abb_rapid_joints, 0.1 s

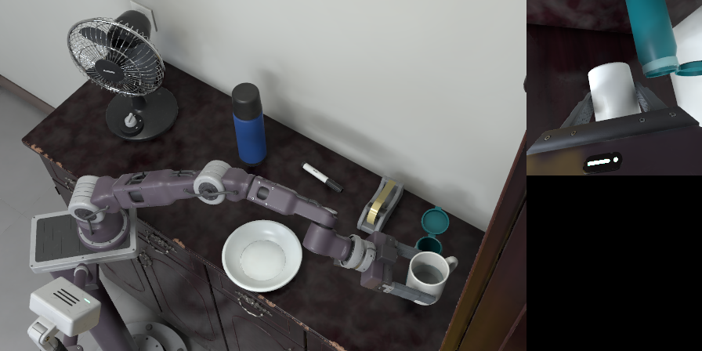R joints 17 62 -23 40 57 20 -42, 812 -324 207, 86 -29 -42, 31 95 -3, 78. Camera 454 -939 1556, 3 57 -82, 99 -15 -6
MoveAbsJ [16.9,62.5,-23.1,39.7,57.3,19.7,-42.2], vmax, fine, tool0;
g_MoveTo 78.1;

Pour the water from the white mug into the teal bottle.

MoveAbsJ [13.3,62.6,-28.3,40.4,53.4,18.8,-39.6], vmax, fine, tool0;
g_MoveTo 68.1;
